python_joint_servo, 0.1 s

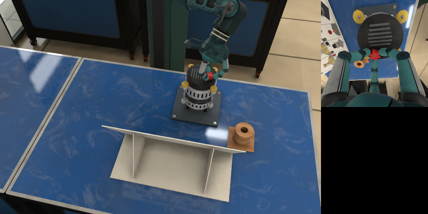R joints -100 52 49 -40 -99 -97, 55 557 212, 0 0 -100, -99 -17 0, 24, tips 0 -20 151, 19 11 151, -16 10 151. Torso joints 774. Base. Camera 614 1116 981, -33 -53 -78, -84 54 -1
arm.servo_j([-1.741, 0.907, 0.862, -0.704, -1.723, -1.700])
arm.gripper.move(0.024)
arm.move_thumb(0.000, -0.020, 0.151)
arm.move_index(0.019, 0.011, 0.151)
arm.move_middle(-0.016, 0.010, 0.151)
torso.move(0.774)
base.move(0.000, 0.000, 0.000)

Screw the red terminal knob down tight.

arm.servo_j([-1.736, 0.988, 0.692, -0.696, -1.786, -1.486])
arm.gripper.move(0.009)
arm.move_thumb(0.000, -0.016, 0.149)
arm.move_index(0.011, 0.006, 0.148)
arm.move_middle(-0.009, 0.005, 0.147)
